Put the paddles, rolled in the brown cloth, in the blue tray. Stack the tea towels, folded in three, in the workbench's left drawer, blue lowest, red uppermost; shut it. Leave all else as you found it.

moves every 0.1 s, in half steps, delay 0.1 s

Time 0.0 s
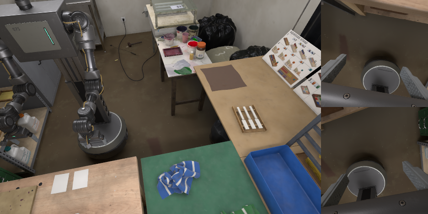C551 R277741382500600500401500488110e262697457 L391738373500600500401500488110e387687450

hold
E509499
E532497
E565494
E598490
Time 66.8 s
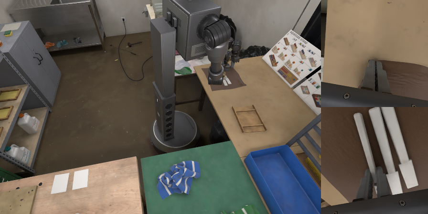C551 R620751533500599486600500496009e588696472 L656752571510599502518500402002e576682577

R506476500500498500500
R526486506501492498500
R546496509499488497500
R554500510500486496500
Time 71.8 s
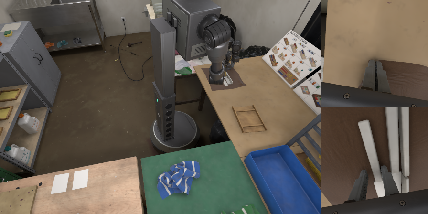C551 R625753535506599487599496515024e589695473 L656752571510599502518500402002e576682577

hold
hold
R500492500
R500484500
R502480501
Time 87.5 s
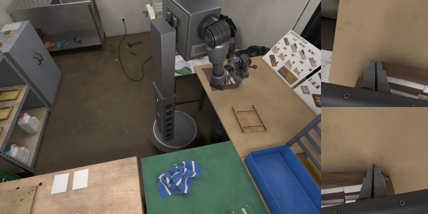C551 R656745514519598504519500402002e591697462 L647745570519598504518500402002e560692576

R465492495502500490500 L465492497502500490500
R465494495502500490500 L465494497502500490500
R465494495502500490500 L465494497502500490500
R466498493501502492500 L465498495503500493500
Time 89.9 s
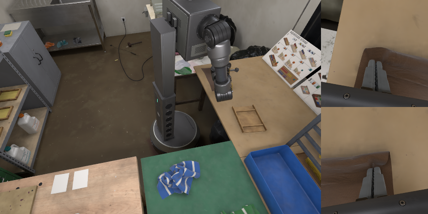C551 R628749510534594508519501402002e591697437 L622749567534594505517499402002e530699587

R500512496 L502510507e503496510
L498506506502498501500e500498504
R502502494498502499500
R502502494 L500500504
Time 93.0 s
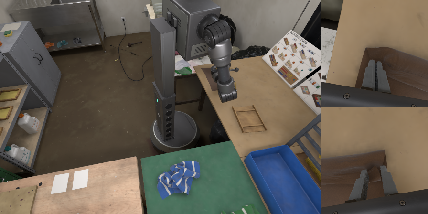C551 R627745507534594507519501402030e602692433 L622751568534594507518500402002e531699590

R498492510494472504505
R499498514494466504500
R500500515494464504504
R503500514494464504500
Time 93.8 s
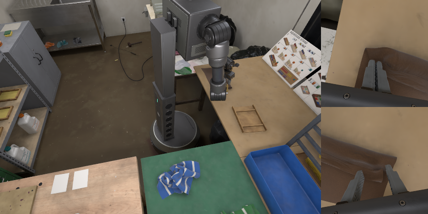C551 R627743512523597513562496422049e581700442 L622751568534594507518500402002e531699590

R502500511495466502505
R501500513494466504500
R504500512494466504504
R504500512494464504500
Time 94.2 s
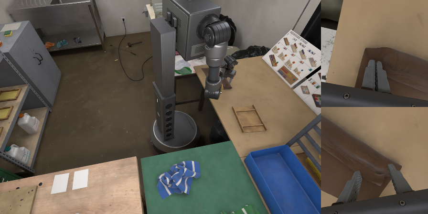C551 R628743515516598514581495441059e577701448 L622751568534594507518500402002e531699590

R501500513494464504505
R502500511495466502500
R502500511495466502505
R502500511494466504500
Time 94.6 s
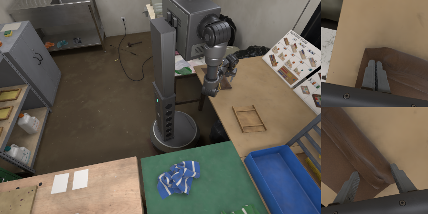C551 R628743517510599514592496462063e575701452 L622751568534594507518500402002e531699590

R504500512494464504505
R504500512496464505500
R502500511494466504504
R503500510494466504500
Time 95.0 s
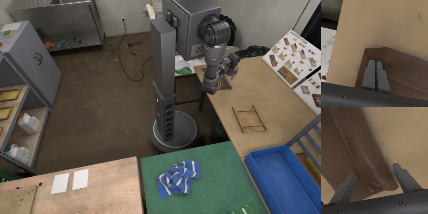C551 R629743520504599512599498488073e576700458 L622751568534594507518500402002e531699590

R503500510494468504500
R502500505497480503500
hold
hold
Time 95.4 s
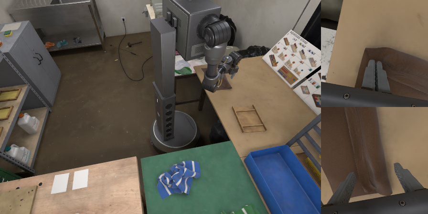C551 R629743522499600508599501510077e578700462 L622751568534594507518500402002e531699590

R498498499500500500500
hold
R500502500500500500504
R494514500500502500500
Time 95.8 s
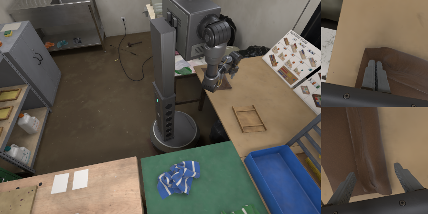C551 R629743522499600508599501510077e578700462 L622751568534594507518500402002e531699590

R487524499500504500500
R489528500
R496528500
R498530499
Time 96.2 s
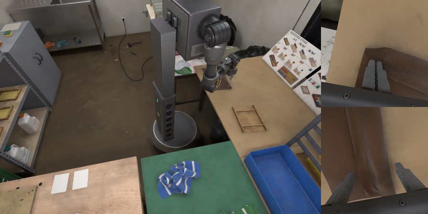C551 R627748522499600508600501509081e575700463 L622751568534594507518500402002e531699590

R501526498500500500495
R503516499
R508504501
R510500502500500500495
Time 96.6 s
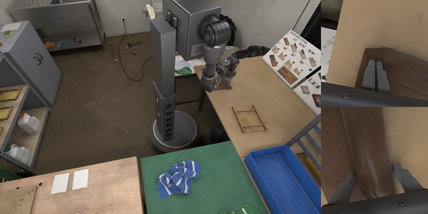C551 R628753521499600508600501509076e574700464 L622751568534594507518500402002e531699590

R510500502
R508500501500500500495
R508500501
R506500500501500498495
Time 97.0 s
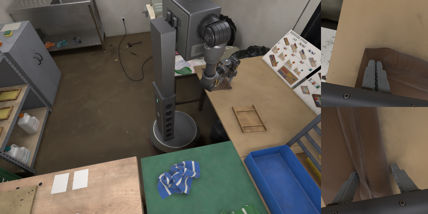C551 R630753522498600508600501509067e575700465 L622751568534594507518500402002e531699590

R506500500
R503500499500500500495
hold
R500500500500500500495
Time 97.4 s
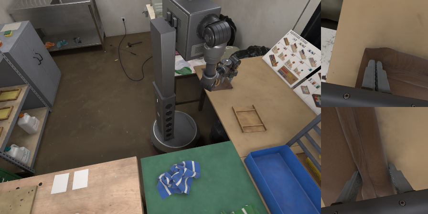C551 R631753522499600508600500509057e575700465 L622751568534594507518500402002e531699590

hold
R500500500500500500495
hold
R500500500500500500495
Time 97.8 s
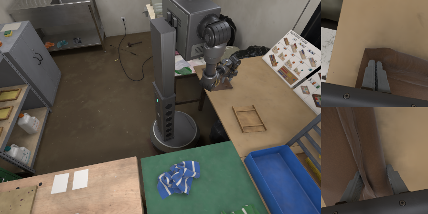C551 R631753522499600508600500509047e575700465 L622751568534594507518500402002e531699590

hold
R500500500500500500495 L500500500500500500518
L499500502
R500500500500500500495 L500500506
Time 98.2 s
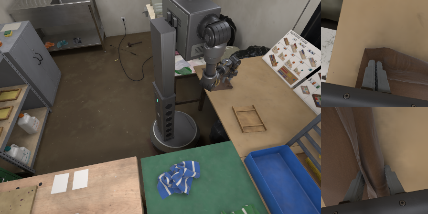C551 R631753522499600508600500509039e575700465 L622751568534594507518500402002e531699590

L500500506
R500500500500500500495 L499500502500500500503
L497490501
R500500500500502500495 L495474502500500500503
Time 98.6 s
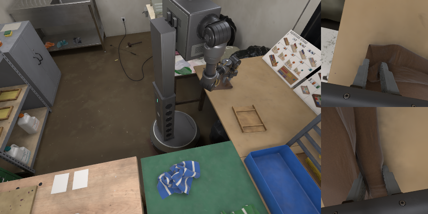C551 R631753522499600508600500509031e575700465 L622751569534594507518500402023e530699589

L494464504
R500498500500500500500 L494462504500500500504
L496472500502508501500
R500500500 L500488494503524503504
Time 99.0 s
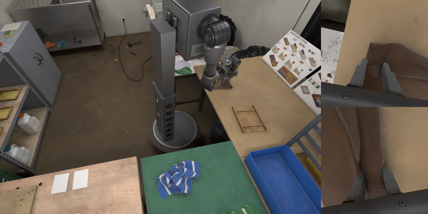C551 R631753522499600508600500508031e575700465 L620744569534594506517500402030e528700584

L504498489502532505500
L504500489504532506504
L506500490505534504500
L506500490505534504504
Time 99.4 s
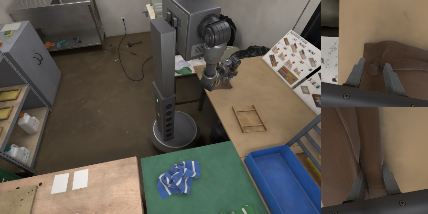C551 R631753522499600508600500508031e575700465 L621743568532595502497502400038e529700577

L504500489502532505500
L504500489502532505504
L504500489505534504500
L504500491505534504504
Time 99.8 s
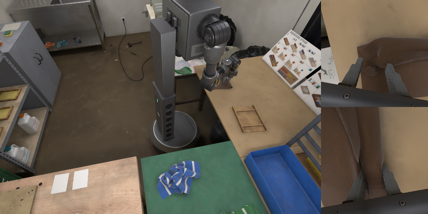C551 R631753522499600508600500508031e575700465 L622743565528596496469505405046e534700568

L504500491504532506500
L504500489502534505500
L503500493503524503500
Le498500493
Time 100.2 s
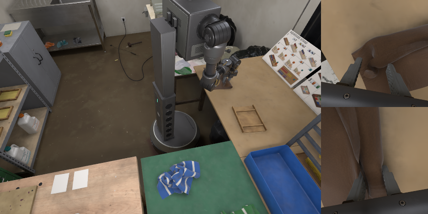C551 R631753522499600508600501508031e575700465 L623743563523597492446505416050e539699562

L500500500500502500500
Le484502498
hold
Le484504502
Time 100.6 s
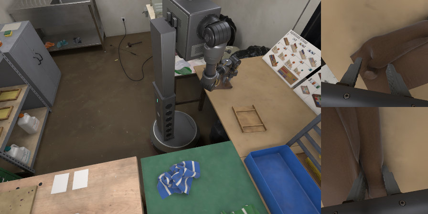C551 R631753522499600508600500508031e575699465 L623743563523597491444505417050e537699562

hold
L500498500500500500504e488504504
L501498498502508501500e497500503
L500500494503522503500e508498497
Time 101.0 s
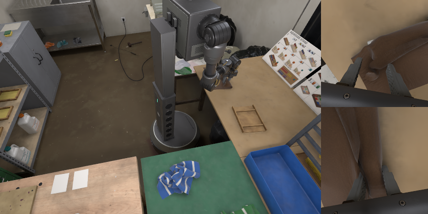C551 R631753522499600508600501508031e575700465 L624743563522597491444505417050e535699561

L502500494503522503500
L501500496502512501500
hold
L501500498502506501504
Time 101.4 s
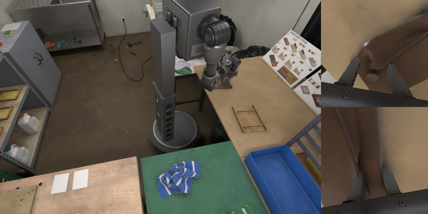C551 R631753522499600508600501508031e575700465 L624743562520598490434506425054e536699561

L501500496503518503500
L502500494503522503500
L502500494501514503500e504498501
hold
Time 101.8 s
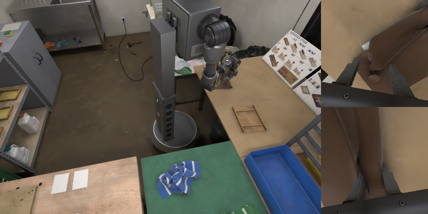C551 R631753522499600508600500508031e575700465 L624743561517598490426506433058e538699561

hold
L500500500500502500504e502502507
L501500498502514501500e509500506
L502500494503524503500
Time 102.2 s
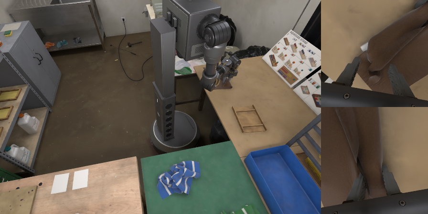C551 R631753522499600508600500508031e575700465 L624743560516598489424505436060e539699562

L502500494501518503500
hold
L498500499500502500504e505500509
L500498496501512503500e509498510
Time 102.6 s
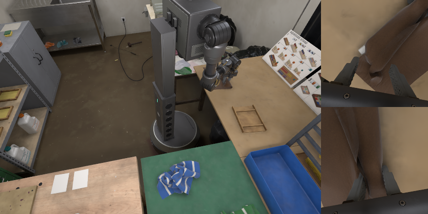C551 R631753522499600508600501508031e575700465 L625743560514598488417505444066e540698562

L503498493503524503500
L504500495503520503500
hold
L498500499500502500504e504500506
